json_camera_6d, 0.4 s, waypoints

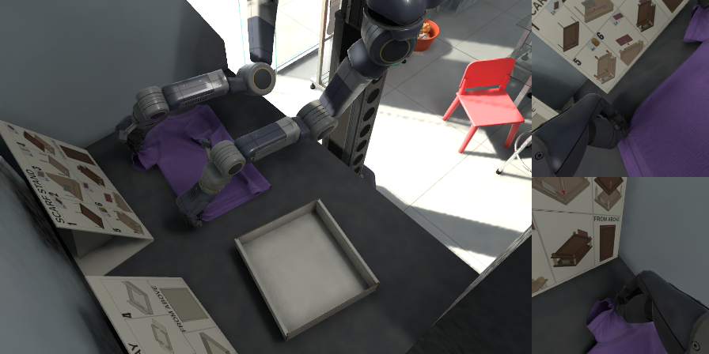R -391 -86 1204, 2 62 78, -89 -34 30, 0, tips 14 43 124, 21 53 126, 2 49 126, -13 47 122, -28 49 109. L -194 105 1114, 4 58 81, 92 -35 20, 0, tips 15 -40 124, 21 -51 126, 6 -50 125, -13 -47 122, -27 -49 109. Base. Camera 1738, -4 -58 -82
{"right": {"position": [-0.391, -0.086, 1.204], "rotation": [-0.454, 0.703, -0.547, -0.891, -0.343, 0.298], "gripper": 0.000, "thumb": [0.014, 0.043, 0.124], "index": [0.021, 0.053, 0.126], "middle": [0.002, 0.049, 0.126], "ring": [-0.013, 0.047, 0.122], "little": [-0.028, 0.049, 0.109]}, "left": {"position": [-0.194, 0.105, 1.114], "rotation": [-0.401, -0.734, 0.548, 0.915, -0.347, 0.205], "gripper": 0.000, "thumb": [0.015, -0.040, 0.124], "index": [0.021, -0.051, 0.126], "middle": [0.006, -0.050, 0.125], "ring": [-0.013, -0.047, 0.122], "little": [-0.027, -0.049, 0.109]}, "base": [0.000, 0.000, 0.000]}

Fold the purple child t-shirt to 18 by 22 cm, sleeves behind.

{"right": {"position": [-0.387, -0.094, 1.197], "rotation": [-0.453, 0.692, -0.562, -0.891, -0.346, 0.292], "gripper": 0.000, "thumb": [0.020, 0.079, 0.103], "index": [0.019, 0.032, 0.115], "middle": [0.005, 0.039, 0.120], "ring": [-0.013, 0.047, 0.122], "little": [-0.028, 0.050, 0.109]}, "left": {"position": [-0.191, 0.095, 1.106], "rotation": [-0.402, -0.734, 0.547, 0.915, -0.331, 0.230], "gripper": 0.000, "thumb": [0.020, -0.075, 0.105], "index": [0.019, -0.030, 0.115], "middle": [0.005, -0.041, 0.120], "ring": [-0.013, -0.047, 0.122], "little": [-0.027, -0.050, 0.109]}, "base": [0.000, 0.000, 0.000]}
